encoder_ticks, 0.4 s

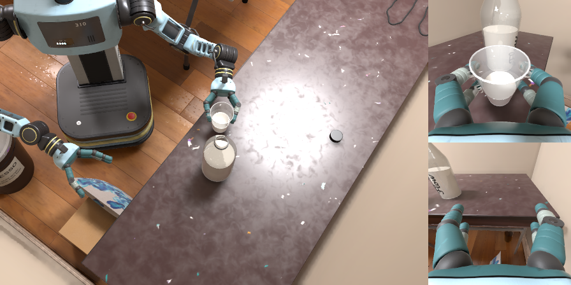R joints 92 37 -95 99 -143 16 -34, 622 30 105, 65 72 -25, 74 -68 -1, 112, tips 18 -67 131, 19 66 131, -19 66 131, -19 -66 131. L joints -8 28 49 123 -105 66 -119, 474 451 85, 95 -21 -24, -22 -98 0, 65, tips 19 41 131, 19 -40 131, -19 -38 131, -19 38 131. Torso joints 431. Camera 1103 247 1434, -37 11 -92, 17 98 5
3091,2473,962,3170,421,2235,1663,112,18,-67,131,19,66,131,-19,66,131,-19,-66,131,1952,2363,2603,3448,850,2803,696,65,19,41,131,19,-40,131,-19,-38,131,-19,38,131,431

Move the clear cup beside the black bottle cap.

3089,2474,963,3170,418,2235,1664,112,19,-66,130,19,66,131,-19,67,131,-19,-66,131,1981,2403,2657,3327,760,2755,715,47,19,30,130,19,-25,130,-19,-25,130,-19,25,130,432
